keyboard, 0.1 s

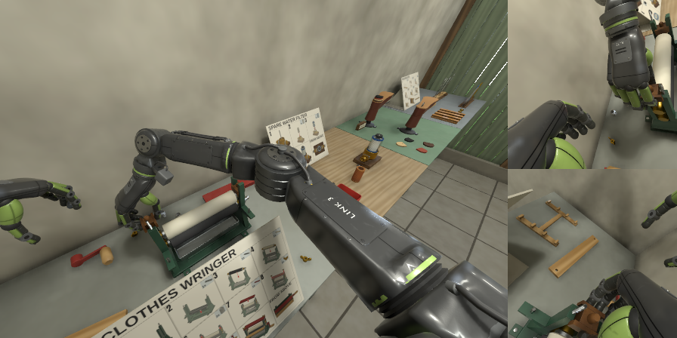R -287 422 290, 8 100 2, -79 7 -60, 31, tips 15 26 124, 21 71 126, 4 72 125, -13 65 122, -28 67 109. L -429 334 230, 0 100 0, -18 0 -98, 70, tips 15 -4 124, 21 -89 125, 4 -89 125, -13 -90 122, -28 -91 108. Base. Head -14 40. Camera 671, 0 64 77, 100 0 0

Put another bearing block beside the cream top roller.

R> f12 x15 L> x1
